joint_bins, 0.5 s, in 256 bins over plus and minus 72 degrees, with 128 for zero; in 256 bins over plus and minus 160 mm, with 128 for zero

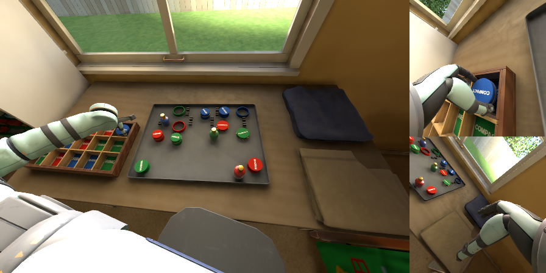R joints 88 147 -61 137 150 -67 10, 298 -363 342, -1 0 -100, 92 39 -1, 81, tips 13 -10 103, 18 89 104, 3 90 105. L joints -6 81 -4 114 61 -91 116, 390 541 48, -4 6 -100, -54 -84 -3, 36, tips 13 -6 104, 13 -71 105, 5 -38 53. Torso joints 200. Camera 157 26 548, 51 22 -83, 32 -95 -6

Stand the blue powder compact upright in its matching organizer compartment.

128 128 128 128 128 128 128 255 128 128 128 128 128 128 128 128 128 131 123 123 125 122 130 127 65 128 128 128 128 127 128 128 128 128 128
